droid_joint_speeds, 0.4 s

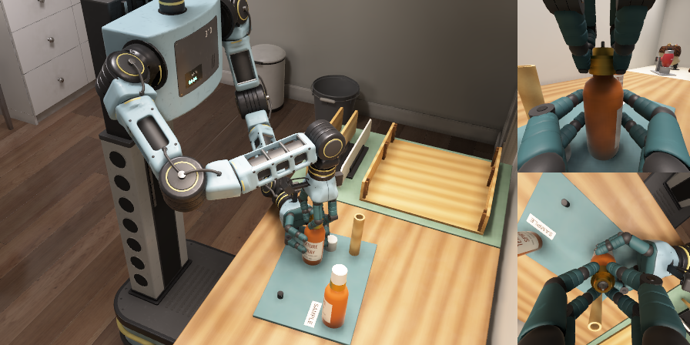R joints 56 30 -59 90 -119 101 93, 499 -141 138, -1 0 -100, -72 69 0, 8, tips 19 -13 129, 19 11 130, -19 8 130, -19 -11 130. L joints 13 2 -55 68 -138 -18 -118, 498 -144 73, 74 -67 0, -67 -74 0, 41, tips 19 28 130, 19 -30 131, -19 -29 131, -19 28 131. Torso joints 698. Base. Camera 770 -1023 953, -35 72 -60, 90 43 0

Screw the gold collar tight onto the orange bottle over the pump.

[-0.20, -0.12, 0.28, 0.01, -0.24, 0.15, 1.91, 1.00, 0.000, 0.000, 0.000, 0.000, 0.000, 0.000, 0.000, 0.000, 0.000, 0.000, 0.000, 0.000, 0.00, 0.00, 0.00, 0.00, 0.00, 0.00, 0.00, 0.76, 0.000, 0.000, 0.000, 0.000, 0.000, 0.000, 0.000, 0.000, 0.000, 0.000, 0.000, 0.000, 0.001, 0.000, 0.000, 0.000]
